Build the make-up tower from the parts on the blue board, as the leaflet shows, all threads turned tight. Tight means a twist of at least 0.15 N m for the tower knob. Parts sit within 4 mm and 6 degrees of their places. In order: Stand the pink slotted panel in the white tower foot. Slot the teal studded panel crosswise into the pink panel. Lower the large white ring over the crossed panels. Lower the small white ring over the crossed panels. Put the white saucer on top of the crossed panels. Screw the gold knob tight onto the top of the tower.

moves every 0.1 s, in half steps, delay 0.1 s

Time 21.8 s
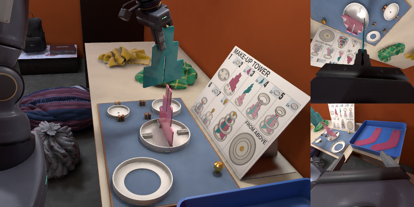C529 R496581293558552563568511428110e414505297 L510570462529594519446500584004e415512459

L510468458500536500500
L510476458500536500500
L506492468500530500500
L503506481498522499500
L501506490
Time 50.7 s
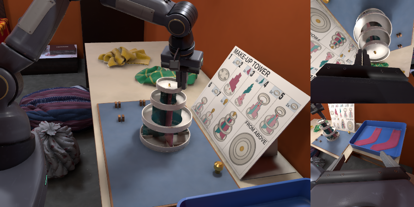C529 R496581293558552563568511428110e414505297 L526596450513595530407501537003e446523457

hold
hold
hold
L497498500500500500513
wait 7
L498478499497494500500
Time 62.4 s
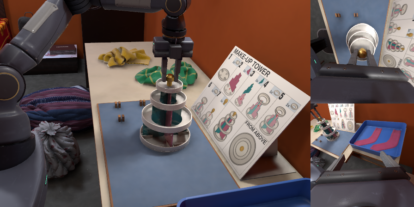C529 R496581293558552563568511428110e414505297 L517592453500600501600500503026e442536476

L498498499499608502500e507524514
L498498499500612500500
L497498500500612500500
L497500500500612500500e508524512
L497498500500604500510
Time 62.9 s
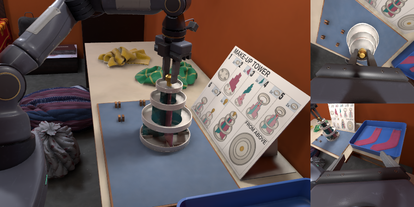C529 R496581293558552563568511428110e414504297 L517593453500600501555501416026e444542480

L499498502500564503509
L500498500502524501500
hold
L497500500
hold
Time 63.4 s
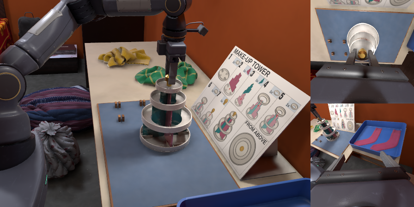C529 R496581293558552563568511428110e414504297 L517592453500600501518501402035e445545481

L497498500500492500500
L498498499500454500500
L498498499500414500500e497490495
L497498500501394498500
L497498500501388498500
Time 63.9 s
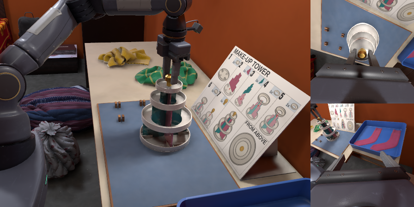C529 R496581293558552563568511428110e414504297 L517593453499600501558501419035e445543480

L497498500501390498500e494480489
L498498499500392497500
L498500499500392497500
L497498500501388498500e496482486
L497498500500388500500
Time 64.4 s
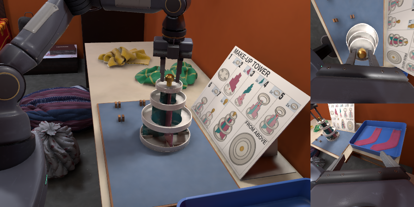C529 R496581293558552563568511428110e414504297 L517593453500600501600500508035e442537477

L500498500500392500500
L499498502501390498500
L498498499501390498500e496484489
L496498499498390499500
L497500500498390499500
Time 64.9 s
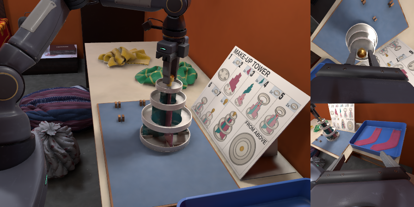C529 R496581293558552563568511428110e414505297 L517592453500600501544499590035e441532473

L497498500501392498500
L498498499501388498500e500486484
L498498499500388500500
L499500502500390500500
L497498500501392498500
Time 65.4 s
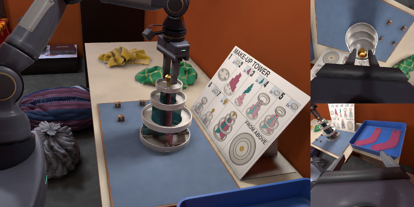C529 R496581293558552563568511428110e414504297 L517593453499600501447499585035e441528469

L497498500501390498500e497488485
L497498500501390498500
L500500500500390497500
L498498499500390497500
L497498500500390500500e500492487
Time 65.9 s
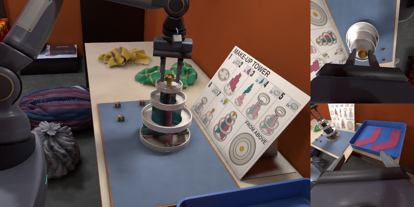C529 R496581293558552563568511428110e414505297 L517593453500600501400500498035e440524464

L497498500500390500500
L497500500501388498500
L498498499501390498500
L497498500501398498500e502494489
L499498502501434498500
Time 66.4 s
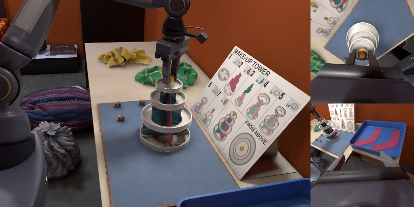C529 R496581293558552563568511428110e414505297 L517593453499600501450501413035e440521459

hold
hold
L497498500500500500487
hold
hold
hold
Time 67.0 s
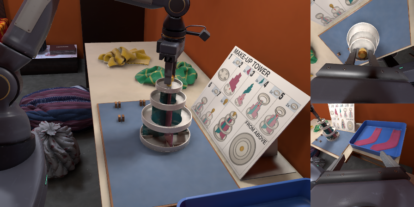C529 R496581293558552563568511428110e414505297 L517593453500600501467501405032e440520459

hold
hold
L497498500498500499494
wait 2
L500498500
hold
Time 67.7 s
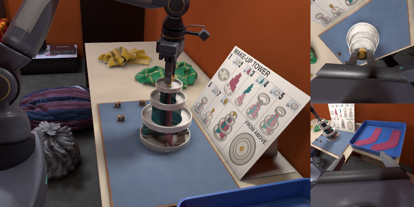C529 R496581293558552563568511428110e414505297 L517593453500600501467501405026e440520459

hold
L497500500500546500500
L497500500500592500500
L497500500499610502500
L499498502499610502500e503514521
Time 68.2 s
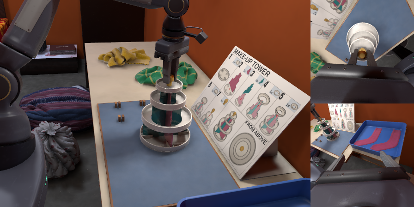C529 R496581293558552563568511428110e414505297 L517593453500600501431501428026e440521460

L499498502499612502500
L497500500500610500500
L498500499500610500500
L498500499500612503500e504518520
L499500502500608503500
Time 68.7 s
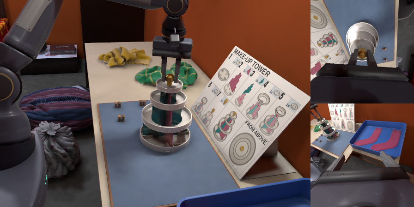C529 R496581293558552563568511428110e414504297 L517593453500600501403500523026e440523464

L497500503499610502500
L497500500500612500500
L497500500502612501500e504518520
L497500500502610501500
L499500502499608502500
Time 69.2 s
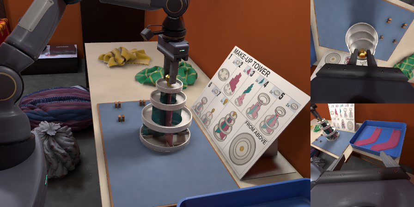C529 R496581293558552563568511428110e414504297 L517593453500600501469499595026e440528469

L499500502499610502500
L500500500500612500500e507522517
L498500499500612500500
L497500500500610500500
L497500500500610500500e507520517
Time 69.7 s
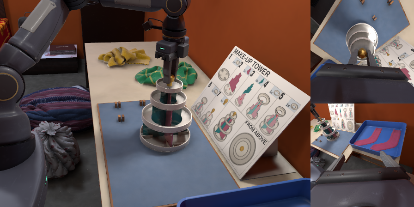C529 R496581293558552563568511428110e414505297 L517593453500600500566500576026e441532474

L497500500502610501500
L498500499502610501500
L498498499499610502500e508524515
L499498502499612502500
L499498502500608500500
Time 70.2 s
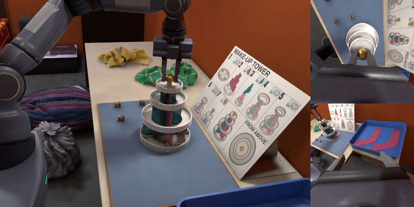C529 R496581293558552563568511428110e414504297 L517593453500600500599500483026e443538478

L497500500500610500500e508524512
L498500499500610500500
L497498500502612501500
L497498500502602501510e511522509
L497498500500566500509
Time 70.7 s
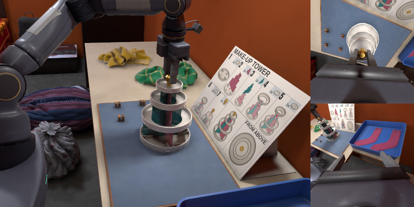C529 R496581293558552563568511428110e414505297 L517593453500600501538501407026e444543481

L499498502500526500500
hold
L498500499
hold
L498498499500492500500
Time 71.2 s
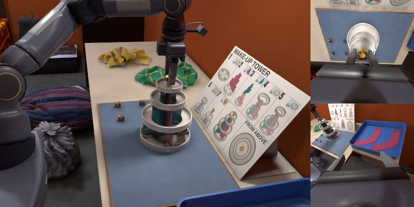C529 R496581293558552563568511428110e414505297 L517593453500600501518501402035e445545482

L497498500500454500500
L497498500500414500500
L498498499501394498500e495480490
L498498499501388498500
L497500500498390499500
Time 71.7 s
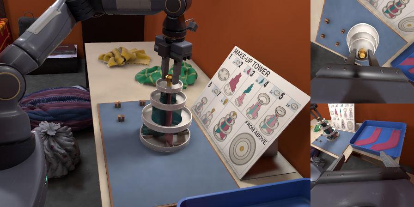C529 R496581293558552563568511428110e414504297 L517593453500600501573501432035e444542480

L497498500500390497500e494482489
L498498499501388498500
L498498499500388500500
L497498500500390500500e496482486
L497498500501388498500
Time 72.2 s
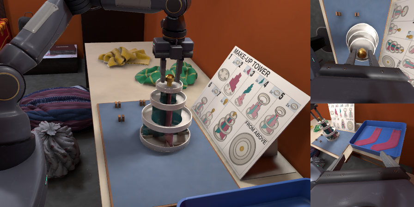C529 R496581293558552563568511428110e414505297 L517593453500600501596500528035e442536476

L497498500501392498500
L498498499500390497500e496482486
L497498500498390499500
L497498500500388500500
L498498499500390500500e500486484
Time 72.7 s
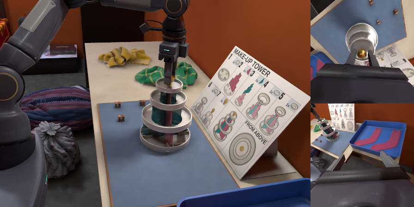C529 R496581293558552563568511428110e414505297 L517593453500600500525500597035e441531473

L498500499501390498500
L499498502501390498500
L497498500501392498500
L497498500500390497500e499488489
L497498500498392499500
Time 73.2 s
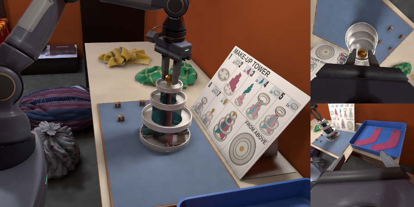C529 R496581293558552563568511428110e414505297 L517593453500600501430499572035e440526467

L497498500498390499500
L500498500501388498500
L498498499501390498500e502490486
L497498500500390500500
L496500502500390500500
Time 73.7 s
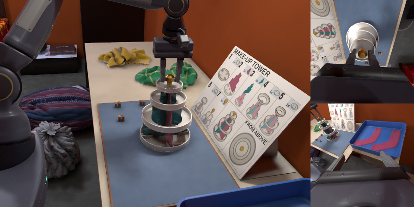C529 R496581293558552563568511428110e414504297 L517593453500600501403500477035e440523464

L498498499501392498500
L498498499501392498500
L497500500501398498500e500494487
L499500502501434498500
L499498502500474500500
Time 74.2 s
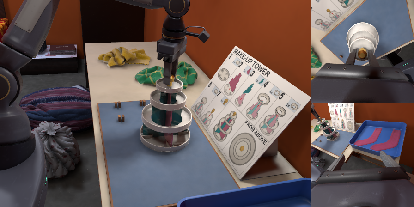C529 R496581293558552563568511428110e414504297 L517593453499600501463501407035e440520459

hold
L497500500500500500487
hold
hold
hold
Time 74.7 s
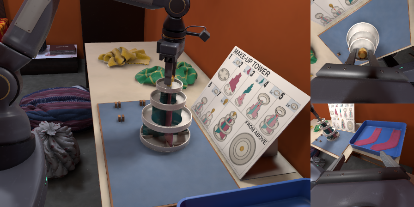C529 R496581293558552563568511428110e414505297 L517593453499600501467501405029e440520459

hold
hold
L498498499498502499494
hold
L497498500500500500500
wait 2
L497498500500546500500
L497498500500592500500
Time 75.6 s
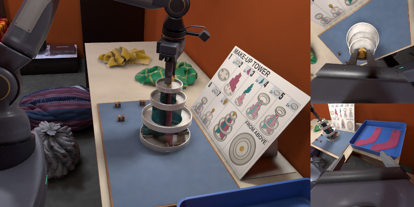C529 R496581293558552563568511428110e414505297 L517593453500600501467501406026e440520459

L497498500500608500500
L499498502499608502500e503514521
L499498502499608502500
L497498500499612502500
L498498499502610501500e503516518
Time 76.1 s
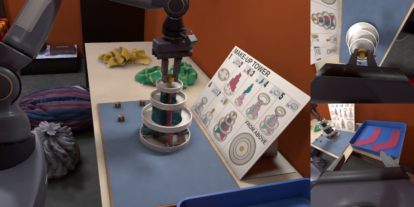C529 R496581293558552563568511428110e414504297 L517593453500600501404500472026e440523463

L498498499502610501500
L497498500499610502500
L497498500499610502500
L497498500500612503500e506518518
L497498500500610503500
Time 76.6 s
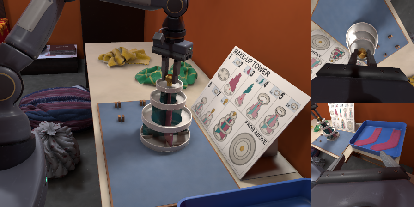C529 R496581293558552563568511428110e414505297 L517593453500600501426500567026e440526467

L497498500499610502500
L497498500500612500500
L498498499500612500500e506520518
L498498499500608500500
L499498502499608502500
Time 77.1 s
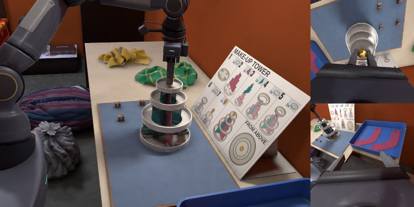C529 R496581293558552563568511428110e414505297 L517593453500600501520499598026e441530472

L497498500499610502500e507522517
L497498500500612500500
L497500500500610500500
L498498499500612500500e510524516
L498498499502608501500
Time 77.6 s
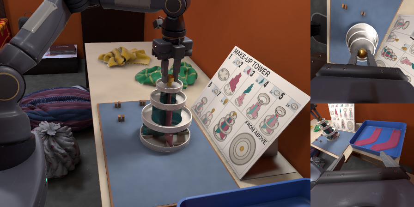C529 R496581293558552563568511428110e414505297 L517593453500600500594500533026e442535476

L497498500500612503500
L497498500499612502500e508524512
L497498500499610502500
L498498499500610500500
L498498499500612500500e508524512
